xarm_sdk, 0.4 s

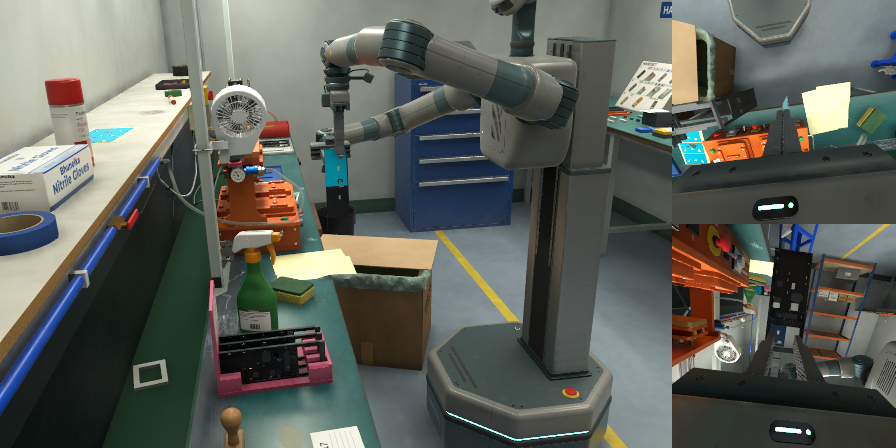R 567 -145 191, -1 100 -7, -100 -1 0, 35. L 573 17 267, 0 0 -100, 0 100 0, 0. Base. Camera 774 1658 632, -10 -94 -33, -99 12 -3
right.set_servo_cartesian([566.5, -144.8, 190.6, 179.9, 85.8, -89.8])
right.set_gripper_position(234)
left.set_servo_cartesian([573.2, 16.6, 266.7, 179.9, 0.1, 179.9])
left.set_gripper_position(2)
base.move(0.0, 0.0, 0.0)

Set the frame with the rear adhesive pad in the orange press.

right.set_servo_cartesian([573.6, -125.5, 182.1, -3.0, 88.1, 86.8])
right.set_gripper_position(279)
left.set_servo_cartesian([573.4, 16.5, 266.5, 179.9, 0.1, 179.9])
left.set_gripper_position(0)
